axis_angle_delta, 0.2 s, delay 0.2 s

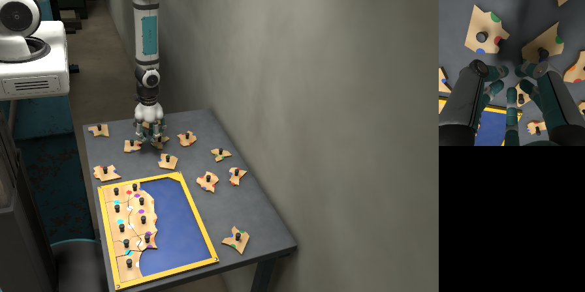R 400 125 914, 0 0 -100, 80 -60 0, 27, tips 0 -22 146, 20 -7 147, 12 17 146, -13 18 147, -20 -6 147. Base. Camera 219 -977 1751, 31 73 -62, 94 -32 9

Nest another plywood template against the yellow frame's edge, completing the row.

position: 2.4 9.6 0.1; rotation: 0.01 -0.04 -1.00 6.9; gripper: 2.7; thumb: 0.0 0.0 0.0; index: 0.0 0.0 0.0; middle: 0.0 0.0 0.0; ring: 0.0 0.0 0.0; little: 0.0 0.0 0.0
base: 0.0 0.0 0.0
